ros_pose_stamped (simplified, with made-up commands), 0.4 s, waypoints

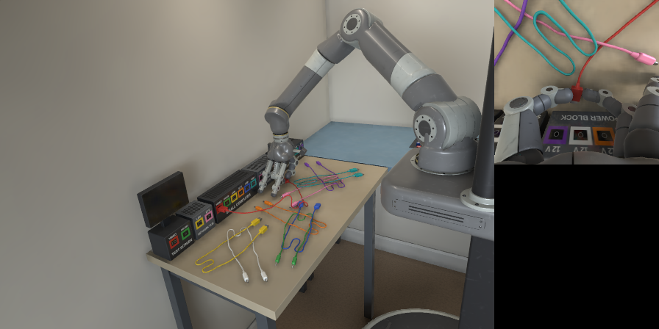R 629 -91 9, 0 -3 -100, -1 100 -3, 15, tips 0 -18 155, 30 124 157, 0 20 160, -30 125 157. Base. Camera -143 940 653, 63 -67 -40, -76 -64 -13
pose: {position: {x: 0.6292, y: -0.0907, z: 0.0095}, orientation: {x: -0.005, y: 1.000, z: -0.015, w: 0.002}}
gripper: {position: 0.0151}
thumb: {thumb_x: 0.0000, thumb_y: -0.0184, thumb_z: 0.1545}
index: {index_x: 0.0303, index_y: 0.1242, index_z: 0.1575}
middle: {middle_x: 0.0000, middle_y: 0.0200, middle_z: 0.1602}
ring: {ring_x: -0.0303, ring_y: 0.1249, ring_z: 0.1569}
base: {forward: 0.0000, left: 0.0000, turn_left: 0.000}

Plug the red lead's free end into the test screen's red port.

pose: {position: {x: 0.6289, y: -0.0935, z: -0.0005}, orientation: {x: -0.005, y: 1.000, z: -0.011, w: -0.001}}
gripper: {position: 0.0320}
thumb: {thumb_x: 0.0000, thumb_y: -0.0351, thumb_z: 0.1662}
index: {index_x: 0.0303, index_y: 0.1251, index_z: 0.1569}
middle: {middle_x: 0.0000, middle_y: 0.0203, middle_z: 0.1603}
ring: {ring_x: -0.0303, ring_y: 0.1249, ring_z: 0.1571}
